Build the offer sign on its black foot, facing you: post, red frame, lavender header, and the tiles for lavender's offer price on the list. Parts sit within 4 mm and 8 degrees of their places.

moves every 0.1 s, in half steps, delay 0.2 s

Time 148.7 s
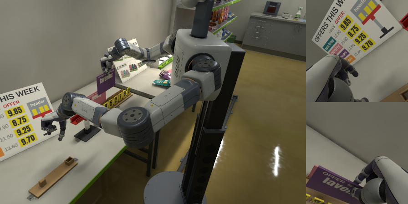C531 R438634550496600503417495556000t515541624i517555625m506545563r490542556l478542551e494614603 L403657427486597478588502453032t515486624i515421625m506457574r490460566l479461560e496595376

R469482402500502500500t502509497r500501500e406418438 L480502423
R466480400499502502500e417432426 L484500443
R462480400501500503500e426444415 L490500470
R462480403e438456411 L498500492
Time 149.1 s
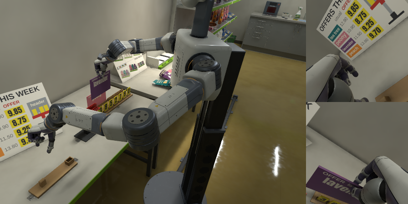C531 R433630532495600504418494556000t515541624i517555625m506545563r490542556l478542551e478600595 L399657412486597478588502453032t515486624i515421625m506457574r490460566l479461560e498594373

R461478402e446450409
R460482403499500502500e455440407
R462500410e465444416
R468520423501500503500e476456426
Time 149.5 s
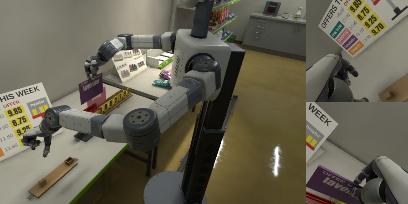C531 R425626512494600505418493556000t516541624i517555625m506545563r490543556l478542551e464589576 L398657408486597478588502453032t515486624i515421625m506457574r490460566l479461560e499594372

R480536454e487472456
R490540482e496494481
R499530502e500506500
hold
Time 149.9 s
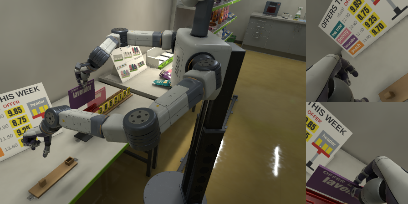C531 R419629496493600505418491557000t516541624i517555625m506545563r490543556l478542551e459580561 L398657408486597478588502453032t515486624i515421625m506457574r490460566l479461560e499593372

R502502501
hold
hold
hold
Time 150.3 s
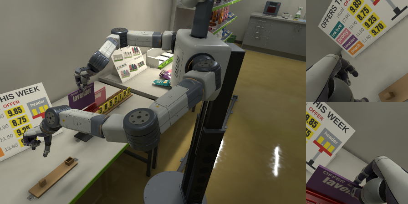C531 R418633496493600505418491557000t516541624i517555625m506545563r490543556l478542551e459580560 L398657409486597478588502453032t515486624i515421625m506457574r490460566l479461560e499594372

R502508501 L500500500
R503514499
R503518499503500499500
R500518500
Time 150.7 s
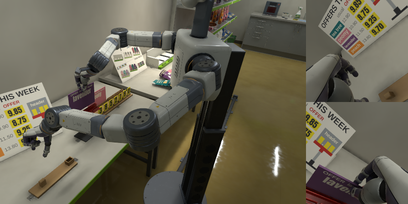C531 R418634496493600505418491557000t516541624i517555625m506545563r490543556l478542551e459581560 L398657408486597478588502453032t515486624i515421625m506457574r490460566l479461560e499594372

R500520500
R500522500
R501524498
R501524498
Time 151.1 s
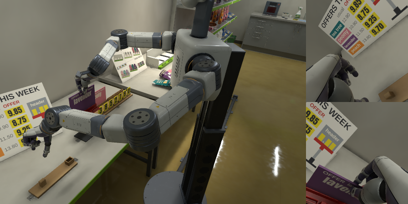C531 R419638496493600506418491557000t516541624i517555625m506545563r490543556l478542551e459583560 L398657408486597478588502453032t515486624i515421625m506457574r490460566l479461560e499594372

R500514500
hold
R502500501
hold
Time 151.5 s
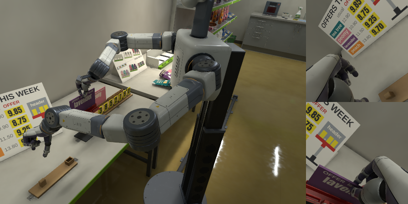C531 R419642496493600506418491557000t516541624i517555625m506545563r490543556l478542551e459585559 L398657408486597478588502453032t515486624i515421625m506457574r490460566l479461560e499594372

R500502500t502507498i501493498
Rt500502499i500498499
Rt500499500i500501500
Rt500497500i500503500
Rt500495500i500505500
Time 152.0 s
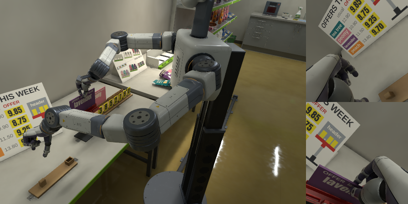C531 R419642496493600506418491557000t516540624i517556625m506545563r490543556l478542551e459585559 L398657408486597478588502453032t515486624i515421625m506457574r490460566l479461560e499594372

Rt500490500i499508500m500498503r500499502l500498504
Rt500492500i499505500m500499503r500498506l500499503
Ri499502500m500499508r500499504l501498506
R500496500m500500505r500499503
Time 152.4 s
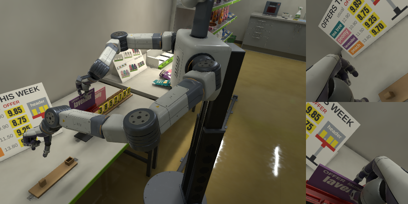C531 R419642496493600506418491557007t516532624i516563625m506544565r490541559l478540554e459586559 L398657408486597478588502453032t515486624i515421625m506457574r490460566l479461560e499594372

R500476500i499500500r500500502l500500503
R500450500t499500500m500500502l500500502
R501424503m500500502r500500502e497442505
R506416513m500500502r500500502e500410512 Le500498500
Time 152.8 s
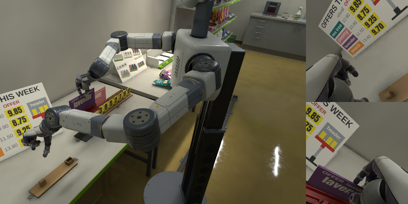C531 R419637496493600506418491557008t515530624i515563625m506543570r490541562l478540558e459583560 L398657408486597478588502453032t515486624i515421625m506457574r490460566l479461560e499594372

R520442543501500503500m500500502r500500502l501500501e509416539
R534482574502500504500m500500502r500500502e519438567
R541520592m500500502e526468578
R542542595502500501500
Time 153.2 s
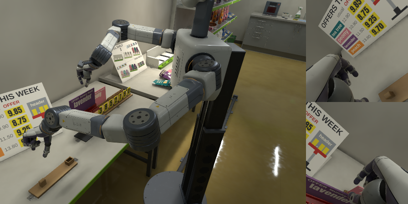C531 R423626504491599507418489556008t515530624i515564625m507543573r490541565l479539559e460568567 L398657408486597478588502453032t515486624i515421625m506457574r490460566l479461560e499593372

R542552591503500502500
R542552591
R542552591502500504500e541520578
R542552591
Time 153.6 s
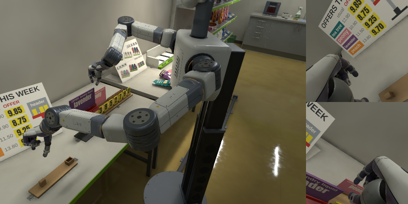C531 R431636523489599508418486556008t515530624i515564625m507543574r490541565l479539559e467570585 L398657408486597478588502453032t515486624i515421625m506457574r490460566l479461560e499594372

R541552592502500504500
R541554592
R542552591503500502500
R542552591503500502500
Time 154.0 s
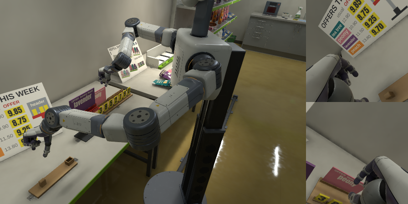C531 R439645540487599509419484556008t515530624i515564625m507543574r490541565l479539559e475573597 L398657408486597478588502453032t515486624i515421625m506457574r490460566l479461560e499593372

R542550591502500504500
R542552591502500504500
R542552591502500504500e593524559
R542552591502500504500e601524554
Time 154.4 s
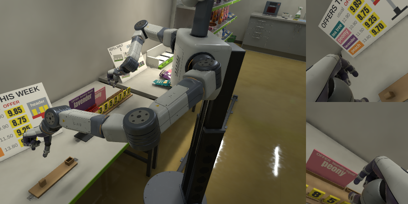C531 R449657562485598511419481555008t515530624i515564625m507543574r490541565l479539559e495579615 L398657408486597478588502453032t515486624i515421625m506457574r490460566l479461560e499593372

R542550591502500504500e600514547
R541550592502500504500e591500536
R542552591502500504500e583494529
R540554587502500504500
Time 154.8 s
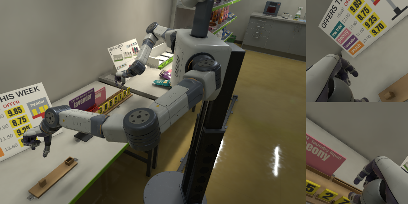C531 R457668581482598513419478555008t515530624i515564625m507543574r490541565l479539559e515582625 L398657408486597478588502453032t515486624i515421625m506457574r490460566l479461560e499593372

R528560568
R514564545
R500558519
R496548507502500501500
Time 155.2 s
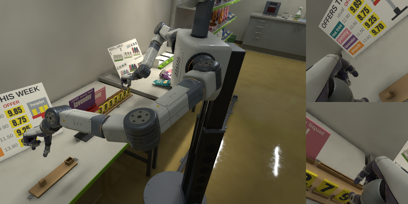C531 R463680595480597514420476555008t515530624i515564625m507543574r490541565l479539559e522583627 L399657408486597478588502453032t515486624i515421625m506457574r490460566l479461560e499593372

R496528502
hold
R500500500
hold
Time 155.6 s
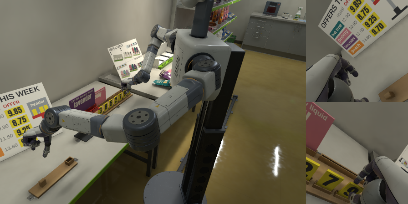C531 R462687596480597514420475554008t515530624i515564625m507543574r490541565l479539559e518586626 L398657408486597478588502453032t515486624i515421625m506457574r490460566l479461560e499593372

Rt500504500i500496500
hold
Rt500504500i500496500
Rt500504500i500496500
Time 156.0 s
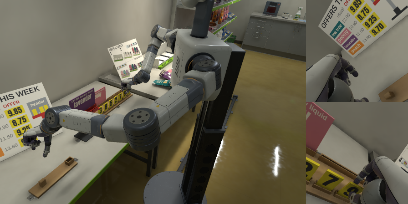C531 R463687596480597514420475555006t515532624i515562625m507543574r490541565l479539559e518586626 L398657408486597478588502453032t515486624i515421625m506457574r490460566l479461560e499593372

Rt500504500i500496500
Rt500504500i500496500
Rt500504500i500495500
Rt500504500i500495500
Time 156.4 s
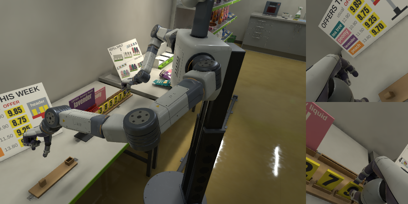C531 R463687596480597514420475555000t515537624i516557625m507543574r490541565l479539559e518586626 L398657408486597478588502453032t515486624i515421625m506457574r490460566l479461560e499593372

Rt500502499i500497499
Rt501506498i501494497m500500499r500500499l500500499
R500496500t502509496i502490495m500500497r500500497l500500497
R500476500t501509497i501491497l501500497
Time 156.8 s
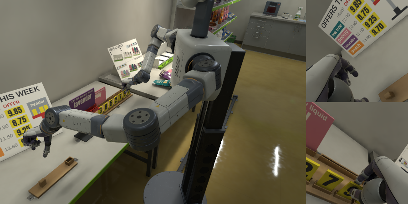C531 R463687596480597514420475555000t515538624i516555626m507543574r490541565l479539559e518586626 L398657408486597478588502453032t515486624i515421625m506457574r490460566l479461560e499593372

R498450499t501509497i502491497m500500497r500500497
R498424489m500500497r500500497l501501498
R497410472m500500497l500500498
R491422440i501491497m500500497r500500497l500500498
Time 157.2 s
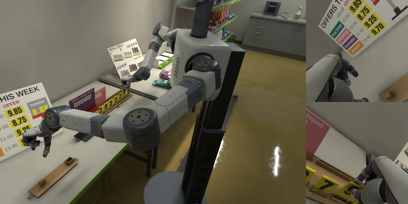C531 R462680596480597514420475555000t515539624i517554625m507543570r490541562l479539556e521583627 L398657408486597478588502453032t515486624i515421625m506457574r490460566l479461560e499593372

R485446412m500500497l500500498
R480468393500500500500m500500497r500501497l500501498
R479478387
R480482386t501510497m500500497r500501498l500501498
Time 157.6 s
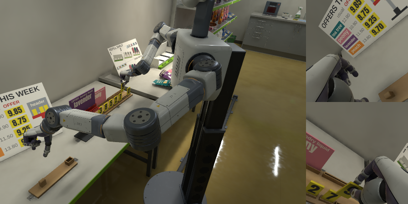C531 R460665579480597514420475555000t515539624i516554625m507543566r490541559l479540553e517583626 L399657408486597478588502453032t515486624i515421625m506457574r490460566l479461560e499593372

R482480387e382538432
R482480387501500503500e385538420
R477480391m500501499r500501499l500501499e396536410
R473482390e406534405
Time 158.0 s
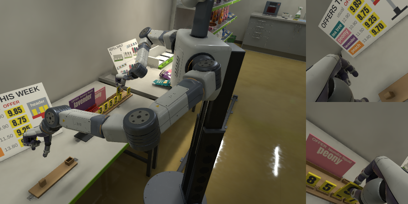C531 R456661558479597514420475555000t515539624i516554625m507544564r490542557l478541551e499590617 L398657408486597478588502453032t515486624i515421625m506457574r490460566l479461560e499593372

R468480390e416528401
R467480391e425518398
R465478390e423488387
R461478393e426466385
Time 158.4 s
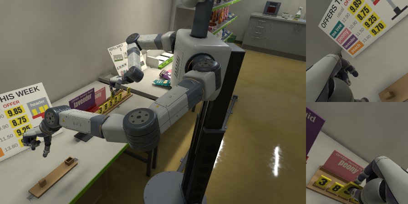C531 R450657533479597515420474555000t515539624i516554625m507544563r490542556l478542551e475598592 L398657408486597478588502453032t515486624i515421625m506457574r490460566l479461560e499593372

R458478395e439462383
R455480396500500500500e450454388
R454478397e460442384
R452478401499500502500e470432384
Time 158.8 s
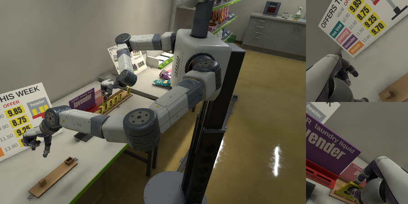C531 R441652510479597515420474555000t515539624i516554625m507544563r490542556l478542551e462590568 L398657408486597478588502453032t515486624i515421625m506457574r490460566l479461560e499593372

R450478400e480430386
R448476399501500503500e492454393
R450480404e500484410
R448492425e504502434
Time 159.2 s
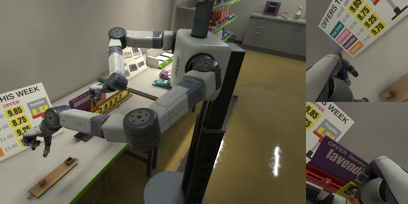C531 R432648492478596515421473555000t515539624i516554625m507544563r490542556l478542551e457579550 L398657408486597478588502453032t515486624i515421625m506457574r490460566l479461560e499594372

R449508453e505510456
R455518485
R467526507
R483518513
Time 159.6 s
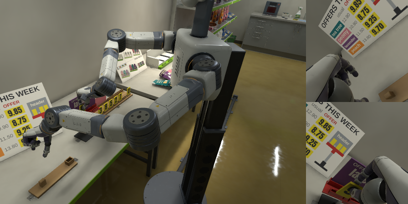C531 R420648478477596516421472555000t515539624i516554625m507544563r490542556l478542551e458579533 L398657408486597478588502453032t515486624i515421625m506457574r490460566l479461560e499593372

hold
hold
hold
R500508500500502500500t502509497m500501500r499501500
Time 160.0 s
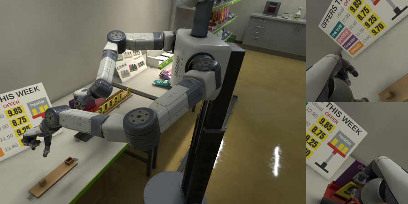C531 R418650479477596515421472555000t515539624i516554625m507544563r490542556l478542551e458580534 L398657408486597478588502453032t515486624i515421625m506457574r490460566l479461560e499593372

R499516502498504499500
R499518502497502498500
R496514502498500496500
R496514502497500493500
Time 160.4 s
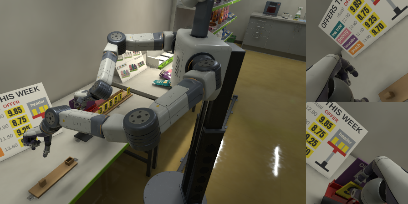C531 R418653479478596515422474556000t515539624i516554625m507545563r490543556l478542551e458582534 L398657408486597478588502453032t515486624i515421625m506457574r490460566l479461560e499593372

R497512501497500493500
R497514501498500496500
R497514501499500497500
hold
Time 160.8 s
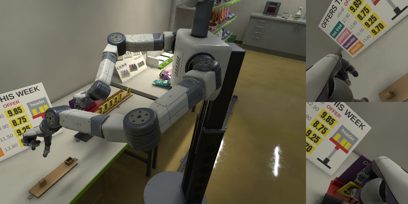C531 R418655480482597513421477557000t515539624i516554625m507545563r490543556l478542551e458583535 L398657408486597478588502453032t515486624i515421625m506457574r490460566l479461560e499593372

hold
R501502498
hold
hold
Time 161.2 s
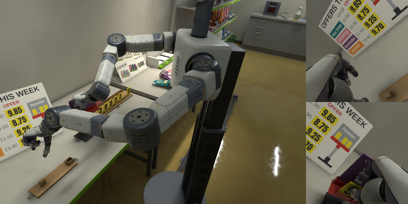C531 R417657480482598513421478557000t515539624i516554625m507545563r490543556l478542551e458584535 L398657408486597478588502453032t515486624i515421625m506457574r490460566l479461560e499593372

hold
R500500500t502507498i501494498
R500498500t500502499i500498499
Rt500499500i500501500
R500494500t500497500i500503500
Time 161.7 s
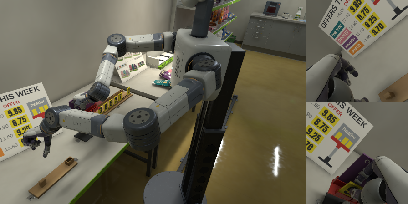C531 R417657480482598513421478557000t515539624i516555625m507545563r490543556l478542551e458584535 L398657408486597478588502453032t515486624i515421625m506457574r490460566l479461560e499593372

R506476499t500495500i499505500
R514458500t500492500i499509500m500498503r500498503l501498504e497470505
R533466523t500494500i499506500m500499504r500499503l500499503e495470530
R552490552498500499500t500497500m500500506r500498506l501498506e495484556
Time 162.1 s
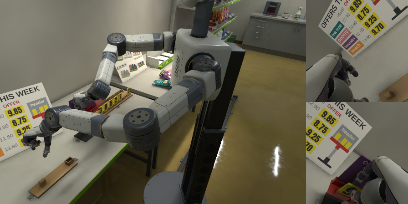C531 R419652479482598513421478557004t515534624i516560625m507545564r490543557l478541551e458581536 L398657408486597478588502453032t515486624i515421625m506457574r490460566l479461560e499593372

R562512575m500500504e497498572
R563524583499500497500m500498505l500500503
R566532587m499498504r500500502l500500502
R566532587m499499504r500500502l500500502
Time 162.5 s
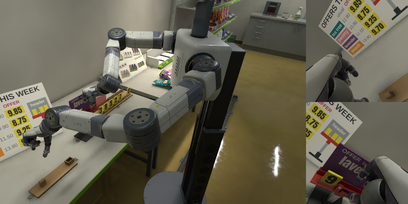C531 R429652490482598512420479557008t515530624i515563625m507544569r490541562l479539557e457579545 L398657408486597478588502453032t515486624i515421625m506457574r490460566l479461560e499593372

R559532587e511510569
R554532591499500497500r500500502e515504573
R545532597m500501501l501500501e521504579
R537530602e527504588
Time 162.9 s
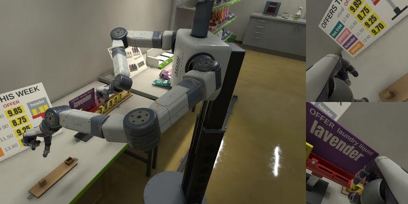C531 R443660511483598512420480556008t515530624i515563625m506542573r490541565l478539559e460582564 L398657408486597478588502453032t515486624i515421625m506457574r490460566l479461560e499593372

R527530603e532500591
R520530603
R512530605501500498500e558516606
R506530606499498497500e580528620
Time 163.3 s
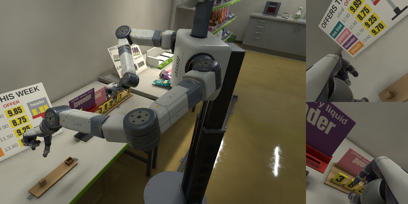C531 R449665530484598511420481557008t515530624i515563625m506543574r490541565l479539560e464582578 L398657408486597478588502453032t515486624i515421625m506457574r490460566l479461560e499594372

R502528608e598530619
R500526609e605524607
R500526609500500500500
R500530604e588498567
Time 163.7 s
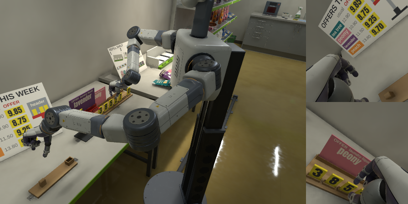C531 R450672555486598511419482556008t515530624i515563625m506543574r490541565l479539560e485588607 L398657409486597478588502453032t515486624i515421625m506457574r490460566l479461560e499593372

R497542576e560508540
R495554549500500500500
R492556523
R492546509
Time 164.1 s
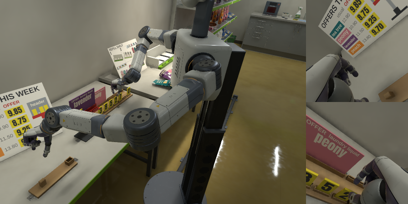C531 R450679571486598511419482556008t515530624i515563625m506543574r490541565l479539560e497588616 L399657408486597478588502453032t515486624i515421625m506457574r490460566l479461560e499593372

R496526502
hold
hold
hold
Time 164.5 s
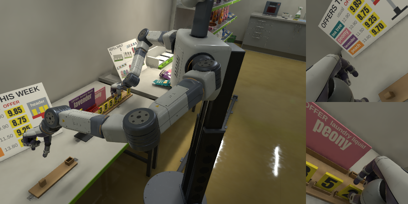C531 R449687573486598511419482556008t515530624i515563625m506543574r490541565l479539560e497592615 L398657408486597478588502453032t515486624i515421625m506457574r490460566l479461560e499593372

R504500498
R508500495
R508500495
hold
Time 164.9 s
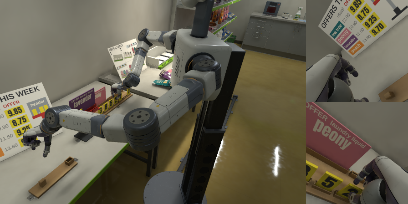C531 R449687573486598511419482556008t515530624i515563625m506543574r490541565l479539560e497592615 L398657408486597478588502453032t515486624i515421625m506457574r490460566l479461560e499593372

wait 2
Rt500504500i500495500
hold
Rt500504500i500495500
Rt500504500i501494500
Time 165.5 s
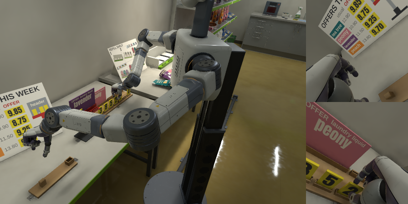C531 R450687572486598511419482556007t515531624i515563626m506543574r490541565l479539560e497592615 L398657408486597478588502453032t515486624i515421625m506457574r490460566l479461560e499593372

Rt500504500i501495500
Rt500504500i501494500
Rt500504500i501495499
Rt500502499i500496498
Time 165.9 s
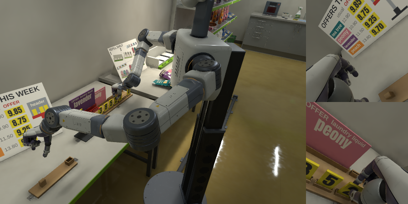C531 R450687572486598511419482556000t515537624i516555626m506543574r490541565l479539560e497592615 L398657408486597478588502453032t515486624i515421625m506457574r490460566l479461560e499593372

Rt501506498i501493497m500500498r500500499l500500499
Rt501510496i501490496m500500497r500500497l500500497
R500488500m500500497l501500497
R500466500m500500497r500500497
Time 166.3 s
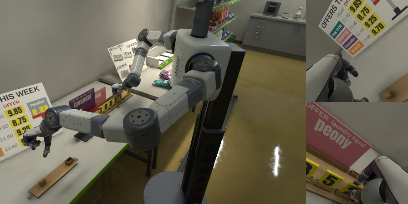C531 R450687572486598511419482556000t515537624i516554625m506543574r490541565l479539559e497592615 L398657408486597478588502453032t515486624i515421625m506457574r490460566l479461560e499593372

R499438494m500500497r500500497l501501498
R500416486m500500497l500500498e519466519
R499414464m500500497r500500497l500500498e496472502
R500428433m500500497r500501497l500500498e463488479
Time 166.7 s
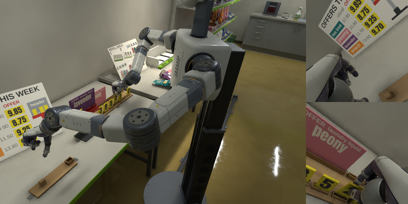C531 R450680572486598511419482556000t515538624i516553625m506544570r490541562l479540556e499590617 L398657408486597478588502453032t515486624i515421625m506457574r490460566l479461560e499593372

R498446409e433504453
R499464397m500500497r500501497l500501498e417516433
R496472394502502501500e411522420
R498474392e415522413
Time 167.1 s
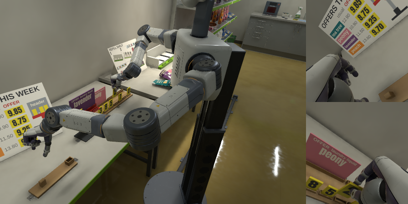C531 R450664557485598511419482556000t515538624i516553625m506544566r490541558l479540553e489587610 L398657408486597478588502453032t515486624i515421625m506457574r490460566l479461560e499593372

R493472391m500501498r500501499l500501499e421516407
R486472394
R479470394
R474472396500500500500e444494398
